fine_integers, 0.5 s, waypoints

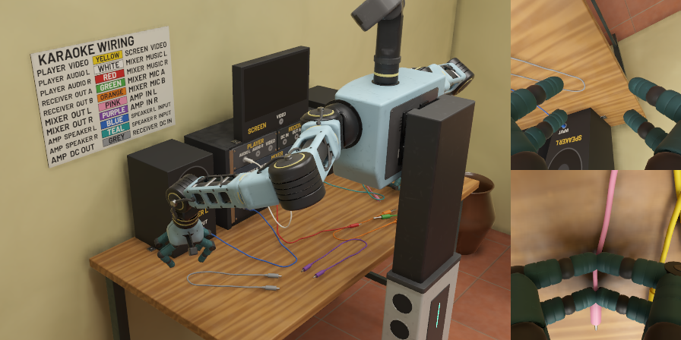R 265 -539 -3, 1 -1 -100, -16 -99 0, 0, tips 19 -5 108, 19 7 108, -19 6 106, -19 -7 106. L 291 484 192, 27 -16 -95, 51 86 0, 57, tips 19 36 119, 19 -37 119, -19 -37 119, -19 36 119. Base. Camera -706 1323 1015, 61 -67 -41, -74 -67 -1
26504,-53887,-324,31263,-2564,146,0,1857,-496,10782,1857,658,10784,-1857,608,10619,-1857,-691,10619,29120,48412,19173,7455,27382,-1165,5686,1857,3648,11889,1857,-3658,11926,-1857,-3689,11873,-1857,3642,11898,0,0,0

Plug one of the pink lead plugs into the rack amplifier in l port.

26551,-53462,6060,31341,2620,114,0,1857,226,10271,1857,-460,9980,-1857,-248,10039,-1857,173,10045,29111,48439,19156,7451,27379,-1188,5727,1857,3684,11858,1857,-3687,11930,-1857,-3744,11927,-1857,3616,11894,-2,4,2
